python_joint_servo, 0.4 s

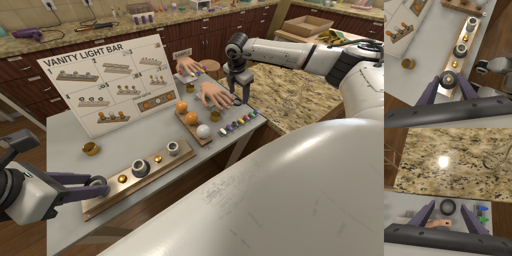R joints 80 67 -86 88 -113 93 113, 472 -522 901, -1 -36 -93, -100 3 0, 82. L joints 76 56 -75 135 -100 78 20, 368 126 949, 19 -30 -94, -84 -54 0, 56. Torso joints 369. Base. Head -32 52. Camera 134 -40 1332, 53 -33 -78, -53 -85 0
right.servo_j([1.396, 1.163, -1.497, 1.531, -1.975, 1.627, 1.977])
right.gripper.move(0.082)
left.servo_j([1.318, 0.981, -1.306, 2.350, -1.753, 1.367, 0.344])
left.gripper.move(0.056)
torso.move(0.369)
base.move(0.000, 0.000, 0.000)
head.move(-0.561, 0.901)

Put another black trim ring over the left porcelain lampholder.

left.servo_j([1.245, 0.991, -1.348, 2.349, -1.856, 1.310, 0.336])
left.gripper.move(0.050)
